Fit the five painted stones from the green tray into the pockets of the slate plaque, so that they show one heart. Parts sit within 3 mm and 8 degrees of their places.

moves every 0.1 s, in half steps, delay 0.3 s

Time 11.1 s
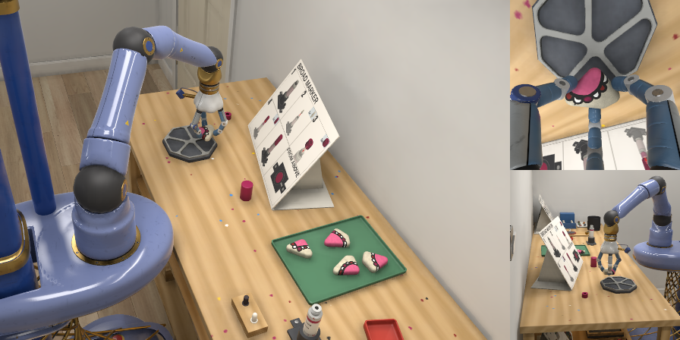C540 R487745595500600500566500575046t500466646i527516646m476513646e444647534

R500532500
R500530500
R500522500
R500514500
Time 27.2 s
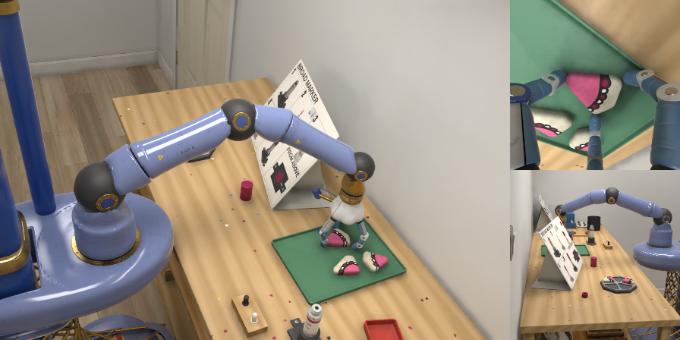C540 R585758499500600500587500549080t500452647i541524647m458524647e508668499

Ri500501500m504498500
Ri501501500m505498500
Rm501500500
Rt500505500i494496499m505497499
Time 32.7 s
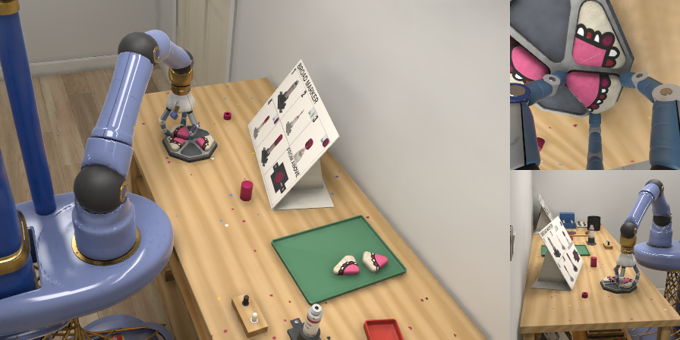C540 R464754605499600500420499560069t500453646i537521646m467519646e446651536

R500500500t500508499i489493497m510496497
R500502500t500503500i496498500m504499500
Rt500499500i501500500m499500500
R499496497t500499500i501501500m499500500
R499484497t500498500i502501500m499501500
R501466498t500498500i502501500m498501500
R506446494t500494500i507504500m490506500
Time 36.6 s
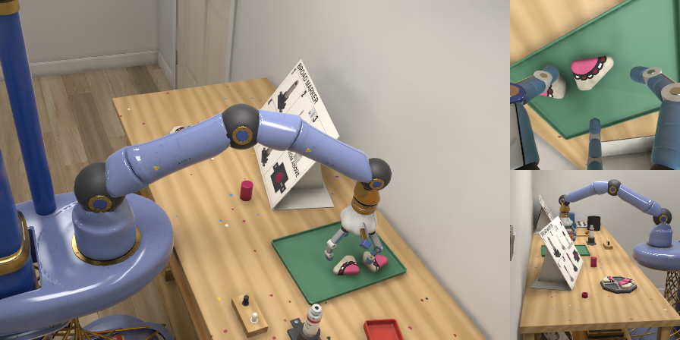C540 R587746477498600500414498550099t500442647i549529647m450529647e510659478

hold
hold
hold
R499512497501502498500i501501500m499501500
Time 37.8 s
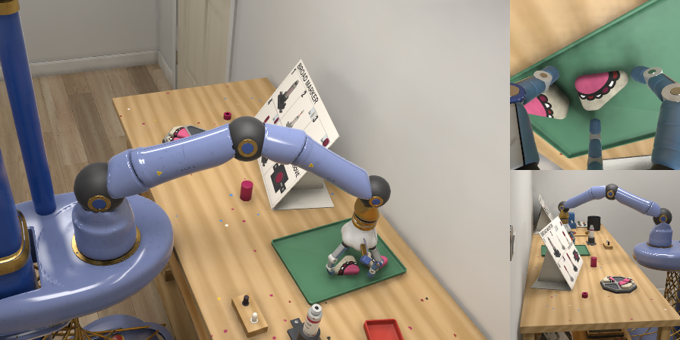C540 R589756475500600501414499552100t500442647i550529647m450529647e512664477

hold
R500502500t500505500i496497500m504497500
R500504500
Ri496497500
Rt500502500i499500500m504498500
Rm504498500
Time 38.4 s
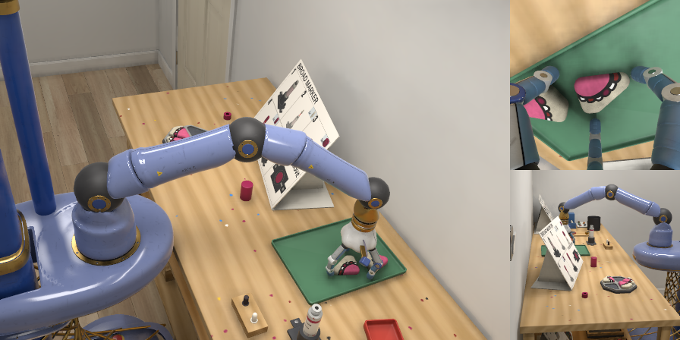C540 R589757475500600501414500552099t500443647i550529647m450529647e513665477

R500500500t500502500m504498500
Rt500503500m504498500
Rt500505500m504498500
Rt500505500m504498500
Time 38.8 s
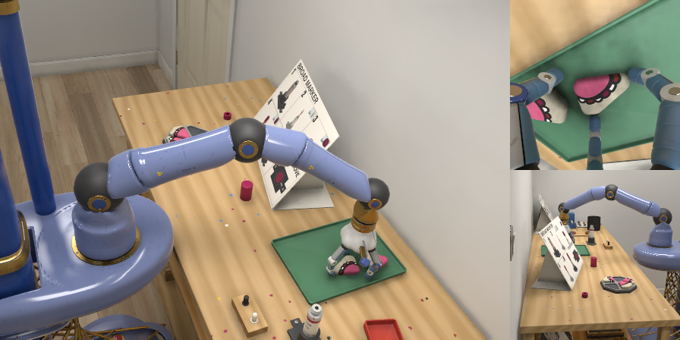C540 R589758475500600501414499552090t500447647i547527647m456526647e513665477

Rt500505500m504497500
Rt500505500m504497500
Rt500505500m504497500
Rt500505500m505498500
Rt500505500m505498500
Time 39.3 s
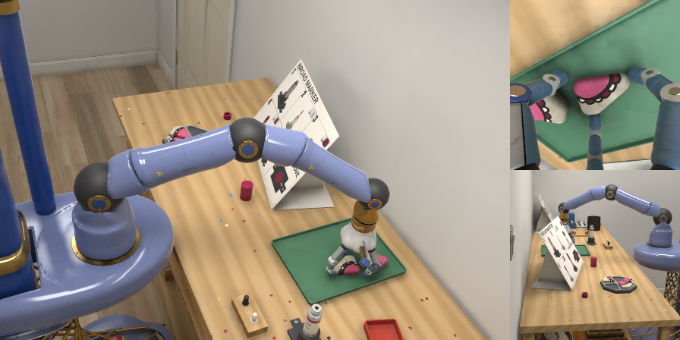C540 R589758475500600501414499552082t500453647i547528647m461523647e513665477

Rt500505500m501500500
Rt500505500
Rt500505500
Rt500501500i498499500m502499499
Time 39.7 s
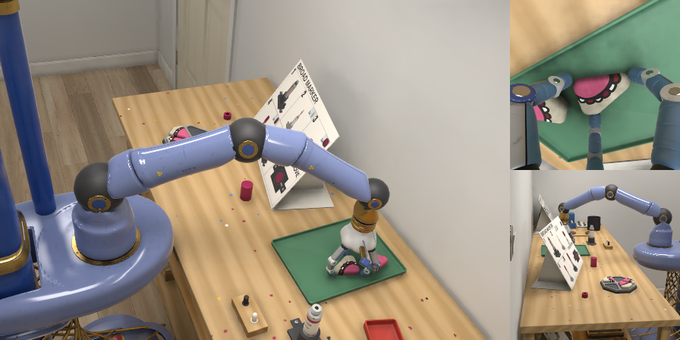C540 R589758475500600501414499552075t500459647i547528647m464520647e513665477

Rt500504499i492495500m508495498
Rt500508497i486492499m514492496
Rt500511497i484490499m516491496
Rm515492496
R500496500
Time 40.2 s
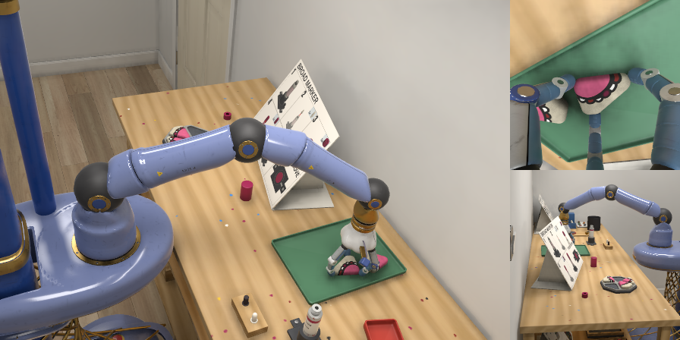C540 R589758475500600501414499552070t500463647i546527647m466520646e513665477

R500484500i485491498
R498466499
R497438501498502499500
R491414504498506499500
R464412519500512500500
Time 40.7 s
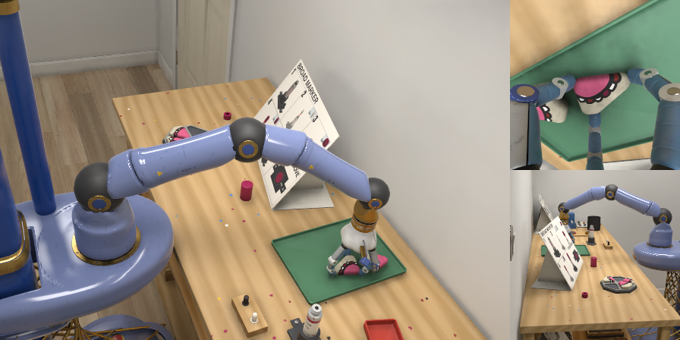C540 R589757475500600501414499552069t500464646i546527647m467519646e512665477

R433426536502518501500
R406446552502522501500e424408539
R392464560499526502500e415414543
R386478568499526502500e416424538
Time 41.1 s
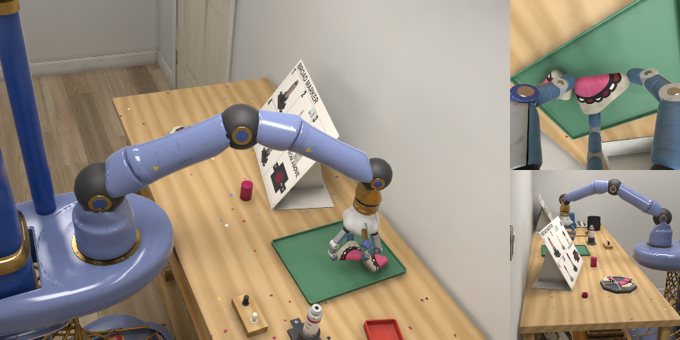C540 R586742477501600500417501555069t500464646i546527647m467519646e507655478

R386486572501526503500e417436532
R390492581501526503500
R398496588501528503500
R406498595499526502500
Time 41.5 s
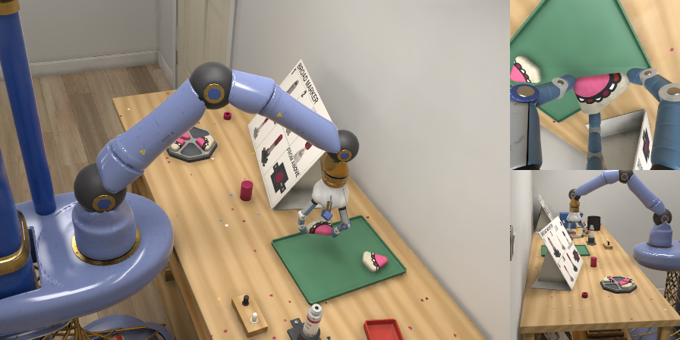C540 R565734489501600500427501568069t500464646i546527647m467519646e490636486

R411500597499526502500
R416502605501526503500m514494497
R420504607501526503500
R424504607501526503500
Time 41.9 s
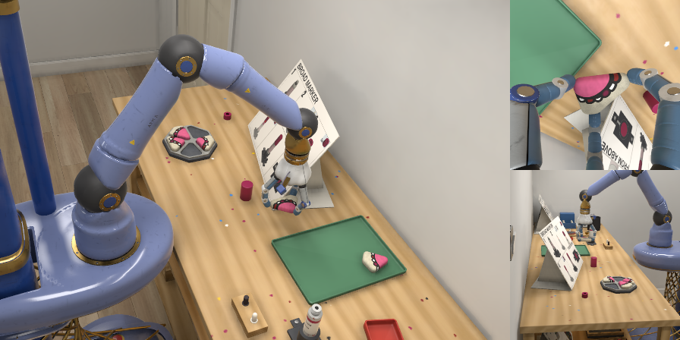C540 R544732507501600500441501581069t500464646i546527647m467519646e475627491

R426506612500526500500e464504546
R430506612500526500500e466510550
R431506615502526501500e471514550
R434508614502526501500e473520549
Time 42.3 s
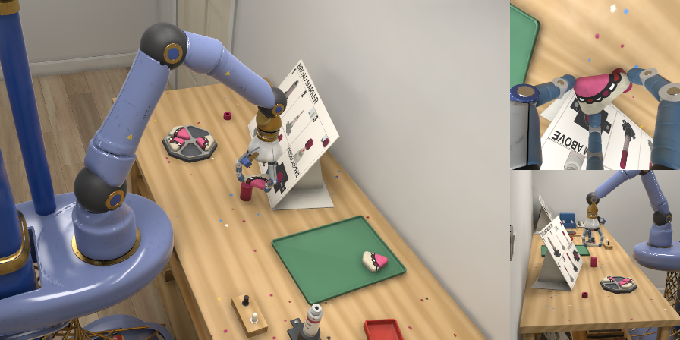C540 R527733529500600500458500591069t500464646i546527647m467519646e466625498

R434508614502524501500e473524554
R435510615502524501500
R435510615502526501500
R435512615501526498500
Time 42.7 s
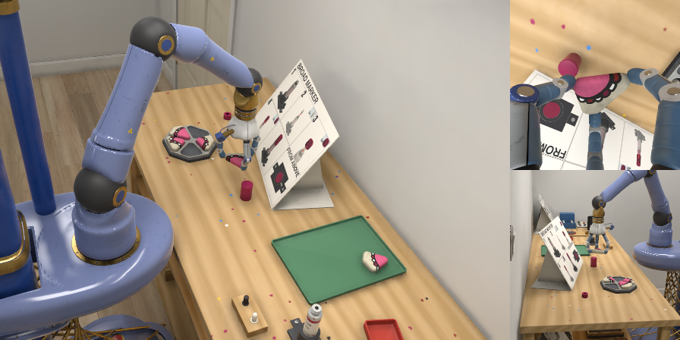C540 R512735552500600499476501597069t500464646i546527647m467519646e459628508

R433514616501526498500
R433518616503526499500
R437520612502526501500
R442524603502524501500e474566561
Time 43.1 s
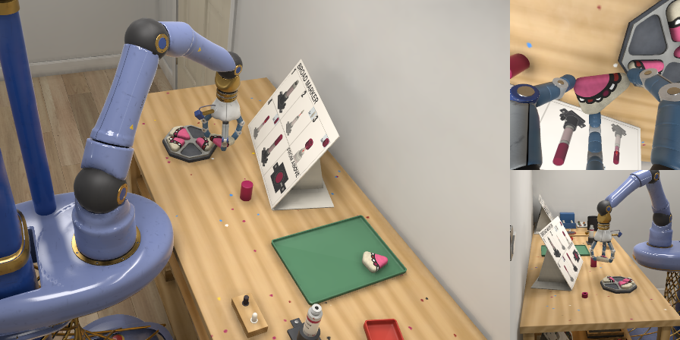C540 R499737576500600499494501600069t500464646i546527647m467519647e453635521

R446528591503522499500
R462526561503516499500
R478522536503510499500
R491512516
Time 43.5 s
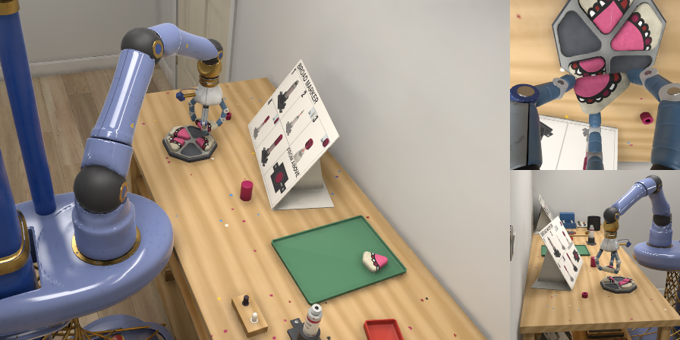C540 R485742599500600498513502599069t500464646i546527647m467519647e448648534

hold
hold
hold
hold
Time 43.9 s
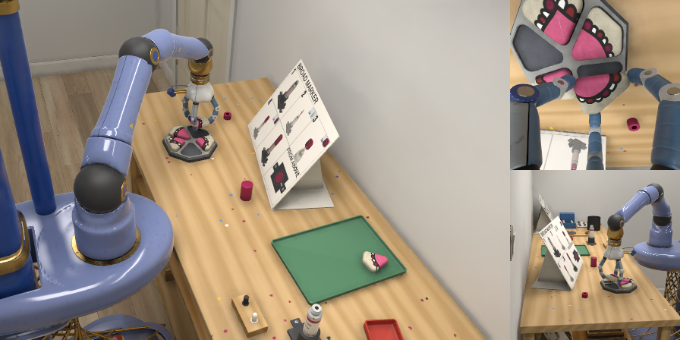C540 R479747609500600499521501598069t500464646i546527647m467519647e445656540

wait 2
R503498499
hold
R501498498
hold
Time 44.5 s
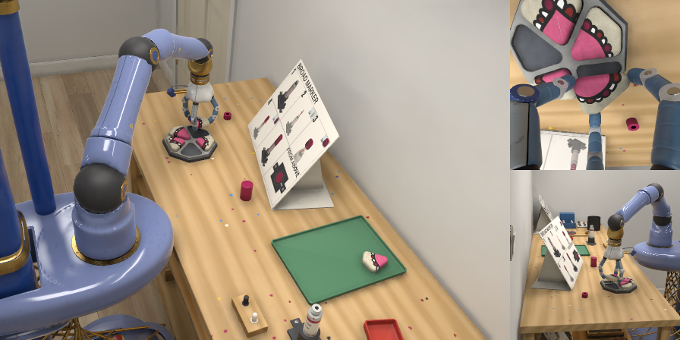C540 R479746609500600499521500598069t500464646i546527647m467519647e445656539

hold
R499508497500502500500
R497518496502502501500
R497526496502502501500
R499528497
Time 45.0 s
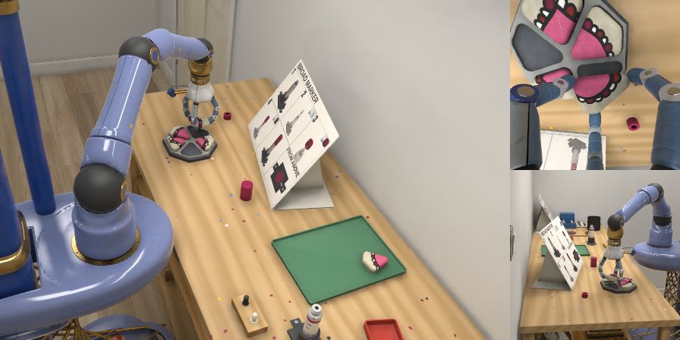C540 R479746608500600499521500598069t500464646i546527647m467519647e446655539

R501526498
R500520500
R500512500
R500506500
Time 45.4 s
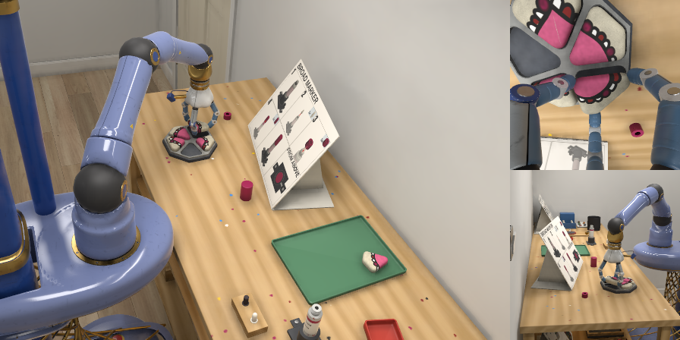C540 R479751608500600500522500597069t500464646i546527647m467519647e446657540

hold
hold
hold
R498500499t500505499i493495500m507496499
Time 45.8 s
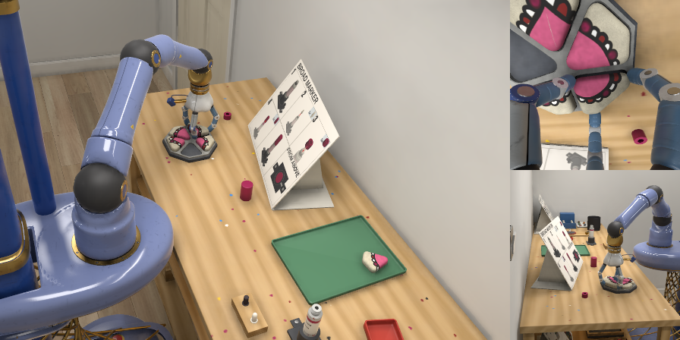C540 R479755608500600500522500597069t500464646i546527647m467519647e446658541

R500502500t500501500i500500501m501500500
R500500500t500499500i501500500m499500500
R500498500t500499500i501501500m499501500
R498484499t500498500i502501500m498501500
R498464499t500497500i502502500m498502500
R500432500t500487500i507504500m491506500
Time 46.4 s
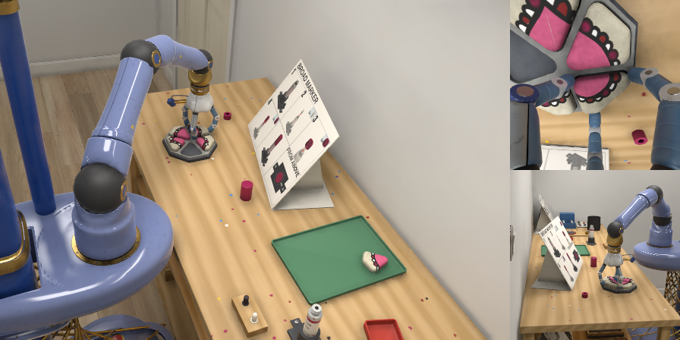C540 R479755608499600500522500597072t500462647i547527647m465520647e446658541

R503408495t500483500i511506500m487508500
R515400476500502500500t500486500i509505500m488507500
R530408453t500492500i504502500
R549432422499502502500i499499500
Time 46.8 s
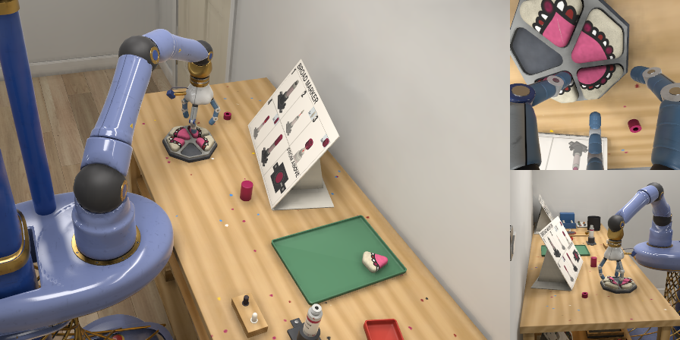C540 R479745608500600501522499598085t500454647i552530647m460523647e446655539

R564458398497502501500i497498500e511440442
R570480388497504501500i496498500e513448443
R572490384i496498500e519454444
R572498384i496498500e521460448
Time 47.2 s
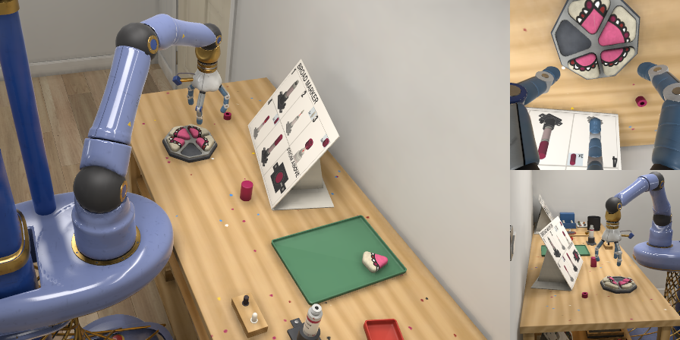C540 R486729596500600501523499597104t500443647i557533647m451529647e447642530

R573500382497502501500i496498500
R570504383497504501500i496498500
R568508387
R563516396498502499500
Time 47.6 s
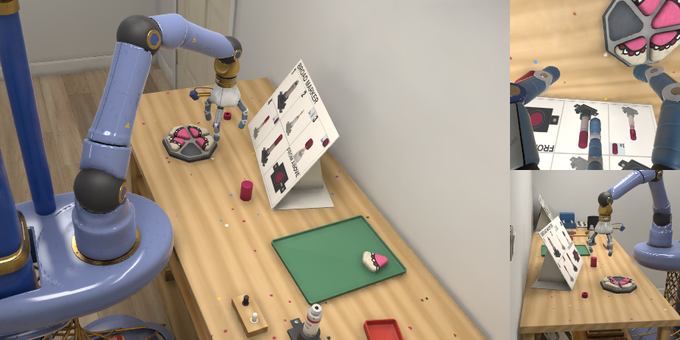C540 R501727573500600501525499597101t500443647i553530647m451529647e450632518

R556520410500502500500
R540520435
R525516461498502499500
R510510482
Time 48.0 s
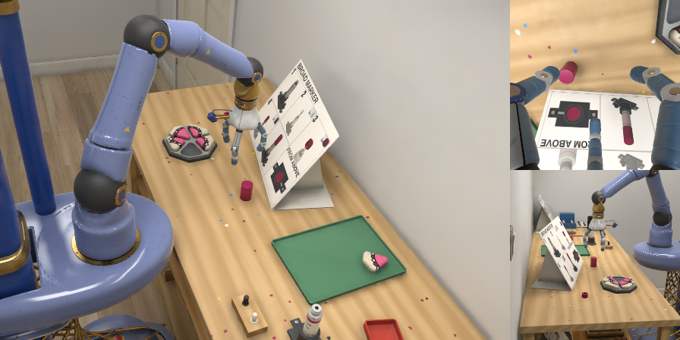C540 R515729550500600501526500596098t500443647i550529647m451529647e456627508

hold
R501500498
hold
B500499500
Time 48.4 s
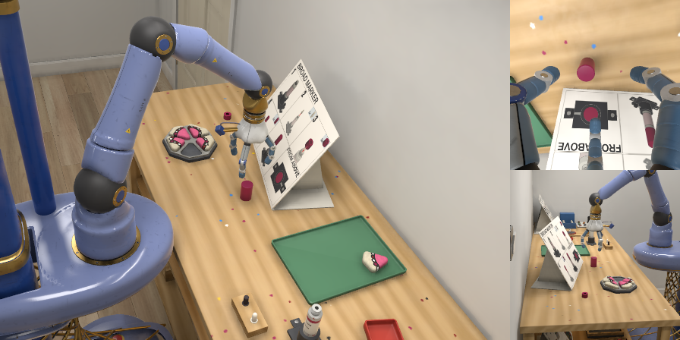C540 R519732543499600500527500596098t500443647i549529647m451529647e460627506

B500493500
B500481500
B500468501
B500457501
B500449501
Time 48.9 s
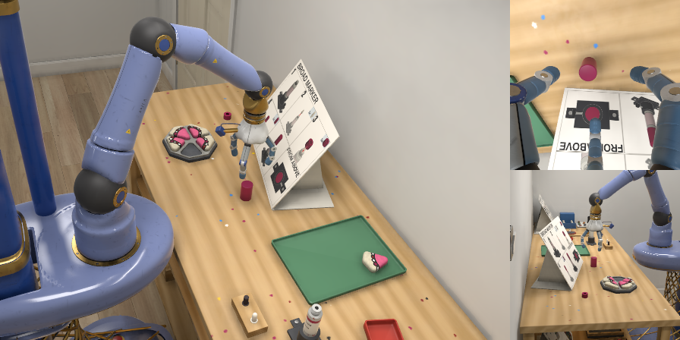C540 R520732541500600500527500596098t500443647i549529647m451529647e460627505

B500446501
B500445501
B500448501
B500455500
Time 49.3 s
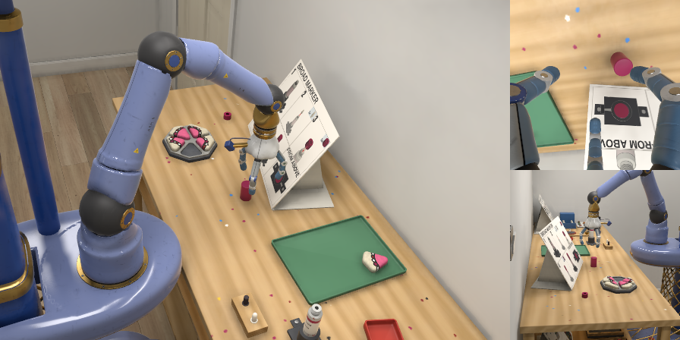C540 R527732524500600500527500596098t500443647i549529647m451529647e466627490

B501466500
B500478500
hold
hold
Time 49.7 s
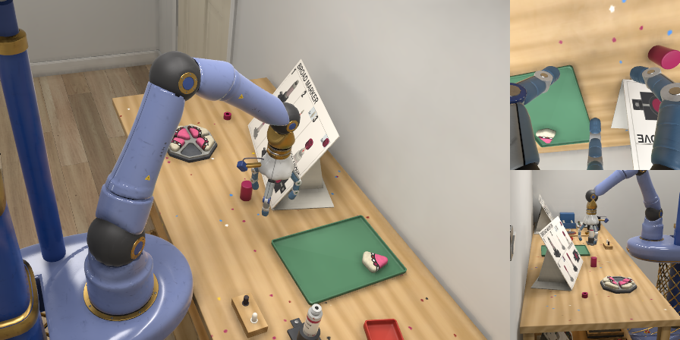C540 R536732506500600500527500596098t500443647i549529647m451529647e475627471

hold
hold
hold
hold
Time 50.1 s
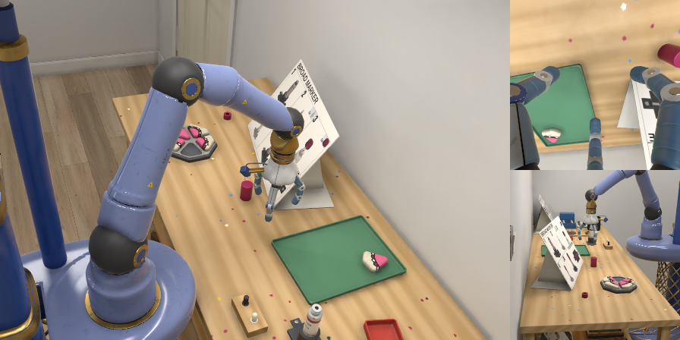C540 R537732503500600500527500596098t500443647i549529647m451529647e477627466

hold
hold
R515502494
R533508489
R565516481500502500500
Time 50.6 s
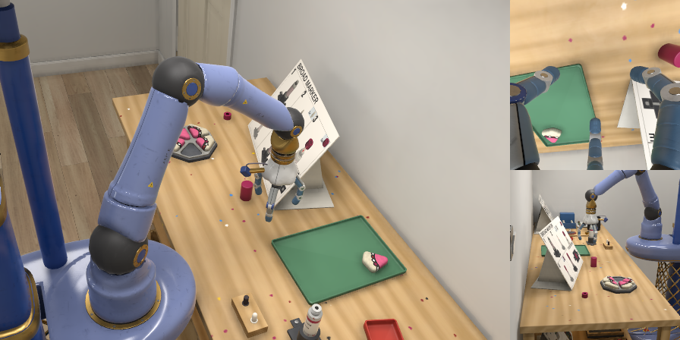C540 R537732503500600500527500596098t500443647i549529647m451529647e477627466

R594520473
R617524465500502500500
R626526461501502498500
R628526460501502498500
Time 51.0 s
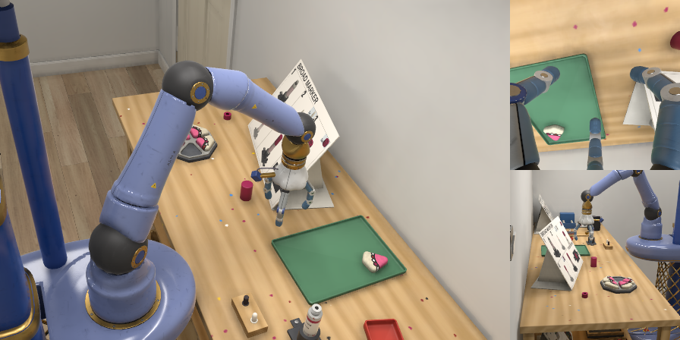C540 R546734500499600500528500596098t500443647i549529647m451529647e482629467

R628524460501502498500
R633524460501502498500
R629522463501502498500
R621524465
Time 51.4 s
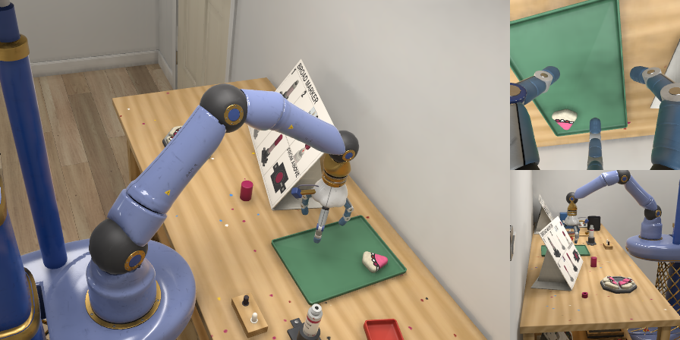C540 R572739492499600500529501596098t500443647i549529647m451529647e499641469

R607528469502502496500
R579528479
R548522487
R522512496
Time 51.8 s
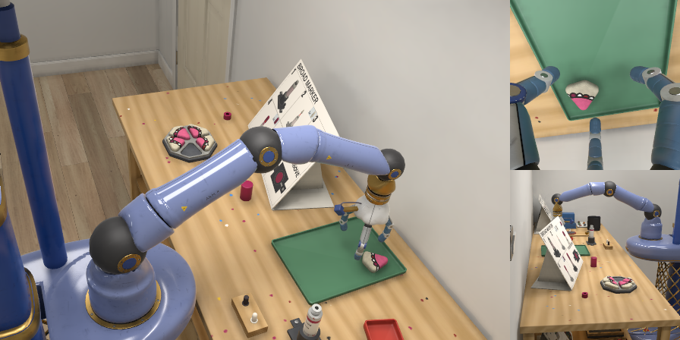C540 R598744484498600500530500595098t500443647i549529647m451529647e519661465

hold
R502500501
hold
R500502500t500502500i499499500m502499500
